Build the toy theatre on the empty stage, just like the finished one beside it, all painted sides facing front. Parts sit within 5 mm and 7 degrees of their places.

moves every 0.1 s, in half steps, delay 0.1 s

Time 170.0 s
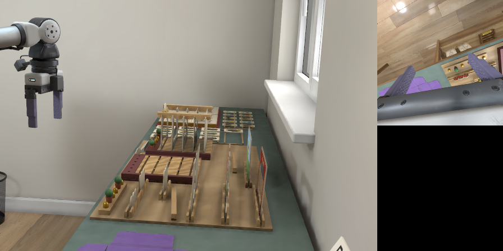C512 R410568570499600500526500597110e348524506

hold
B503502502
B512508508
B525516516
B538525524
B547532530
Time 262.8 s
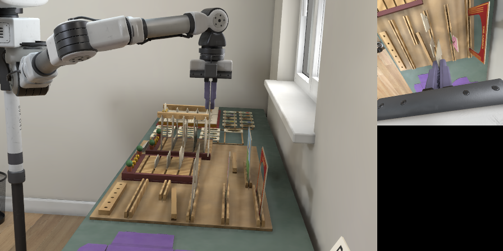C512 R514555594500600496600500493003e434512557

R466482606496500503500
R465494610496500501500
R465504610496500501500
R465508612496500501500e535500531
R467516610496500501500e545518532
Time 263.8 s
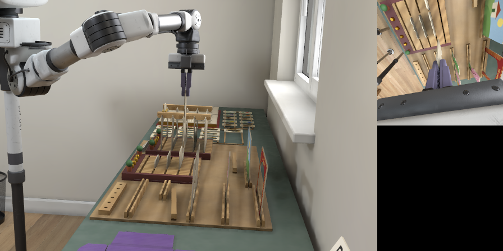C512 R498560646499599488600500493003e450508576

R467530608
R466530606e550524570
R468536601e552540565
R472544591e545540562
R482564561
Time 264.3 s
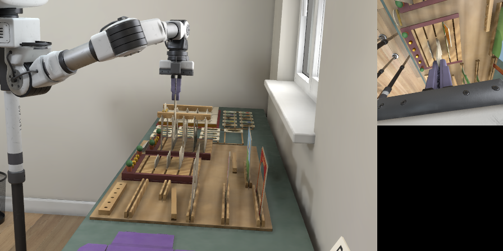C512 R490569672499599487600500493003e462514593

R490578532
R497574510
R500556502
R500530500
R500510500
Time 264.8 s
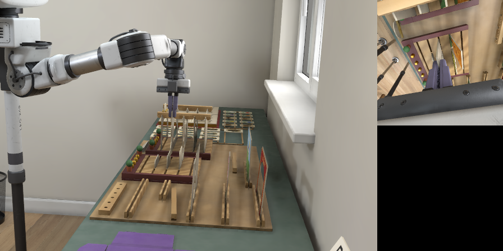C512 R489584676499599487600500493003e466521596

hold
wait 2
R502506500498500502500
R502512500
R500516500
R500514500
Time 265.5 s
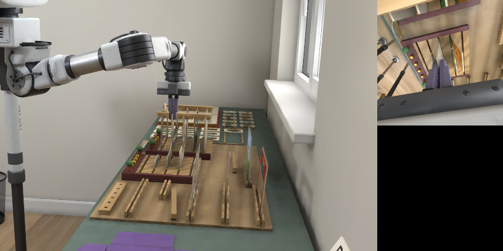C512 R489586676498599486600501493003e466522597

R501510506
R501506508
R500510498508500499500
R498516482518500498500
R499522476520500499500
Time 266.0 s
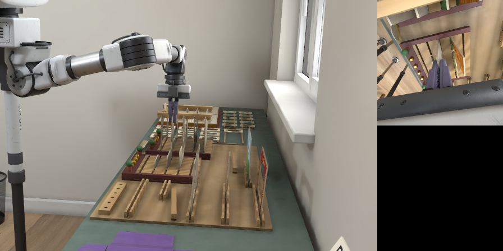C512 R489589676499599489600501493003e466524593

R499520478516500500500
R504514487506500503500
R507506495501500506500
R506502499499500506500
hold
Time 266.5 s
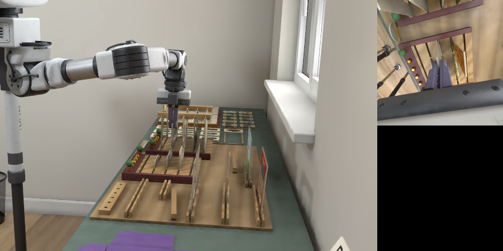C512 R489592673496600499600504493003e464528587

hold
hold
R500502498498500500518
hold
hold
hold
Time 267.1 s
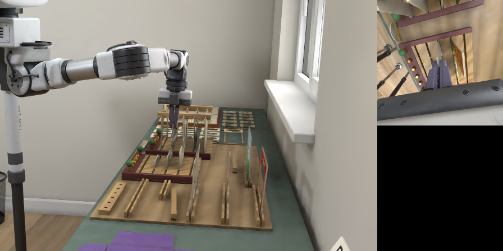C512 R489592672496600499600504493013e464528587

hold
R500500502500500500500
hold
R500500500
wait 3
R500478500500500500505
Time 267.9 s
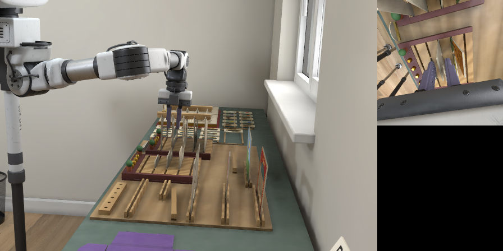C512 R489592672496600499600504493021e464528587

R502456498
R505444481
R508450458
R516468427
R521488404500500498500
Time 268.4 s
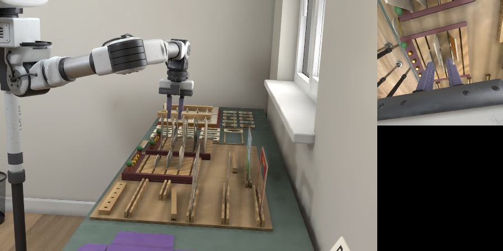C512 R491581665496600499600504493026e460523581

R523502390
R524504386
R524502386
R524502386500500498500
R524502386
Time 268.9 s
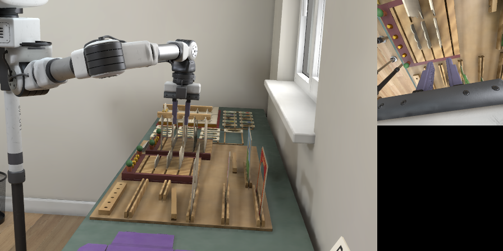C512 R497582637497600499600503493026e447525563

R524504386500500498500
R524504386
R524504386498500498500
R524502384
R524502386500500498500
